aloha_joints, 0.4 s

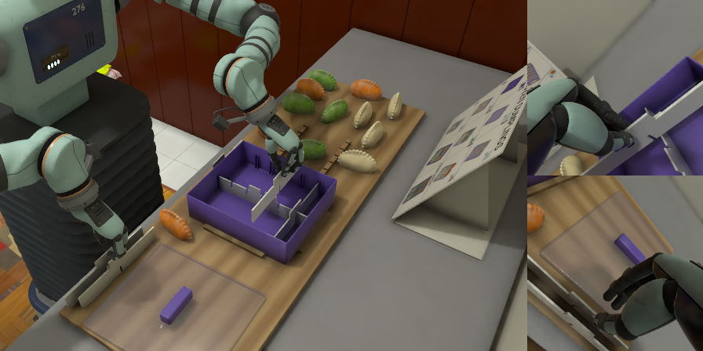R joints 64 81 -69 136 81 -85 101, 382 -235 108, -26 0 -97, 97 0 -26, 15, tips 13 26 104, 18 53 105, 3 53 106. L joints 69 35 -55 99 68 -109 109, 559 69 140, 3 0 -100, -99 -10 -3, 0, tips 13 -31 105, 18 -42 106, 4 -44 105. Torso joints 245. Base. Camera 929 -603 842, -38 62 -68, 85 53 1
[1.196, 0.614, -0.968, 1.733, 1.193, -1.908, 1.895, 0.00, 0.013, -0.031, 0.105, 0.018, -0.042, 0.106, 0.004, -0.044, 0.105, 1.117, 1.409, -1.212, 2.373, 1.422, -1.475, 1.771, 0.18, 0.013, 0.026, 0.104, 0.018, 0.053, 0.105, 0.003, 0.053, 0.106, 0.245, 0.000, 0.000, 0.000]

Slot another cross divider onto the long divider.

[1.189, 0.619, -0.966, 1.728, 1.197, -1.893, 1.873, 0.00, 0.014, -0.038, 0.103, 0.018, -0.040, 0.105, 0.003, -0.042, 0.104, 1.117, 1.409, -1.212, 2.373, 1.422, -1.475, 1.771, 0.19, 0.013, 0.025, 0.104, 0.018, 0.053, 0.105, 0.003, 0.053, 0.106, 0.245, 0.000, 0.000, 0.000]
